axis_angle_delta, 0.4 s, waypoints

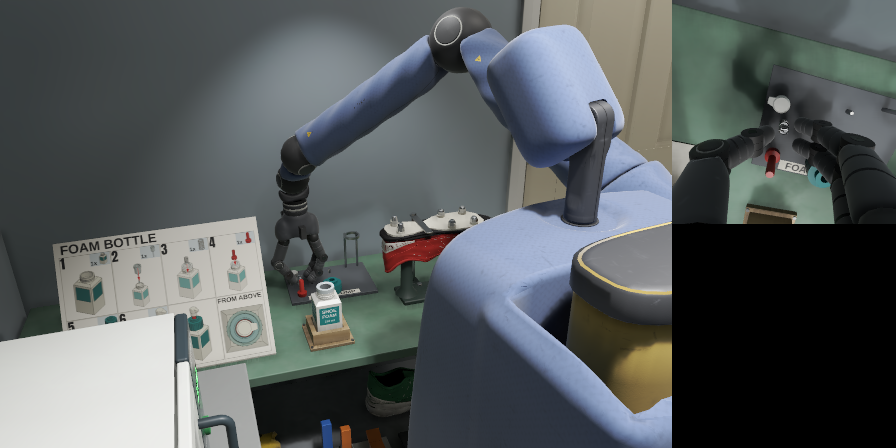R 827 153 41, 0 0 -100, 7 -100 0, 24, tips 0 -24 176, 15 22 178, -15 22 178. Base. Camera -470 489 780, 86 -29 -41, -34 -94 -5

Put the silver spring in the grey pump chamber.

position: -0.1 0.0 -0.3; rotation: -0.07 -0.98 0.19 0.2; gripper: 2.4; thumb: 0.0 -0.1 0.0; index: 0.0 -0.1 0.0; middle: 0.0 0.0 0.0
base: 0.1 0.0 0.0
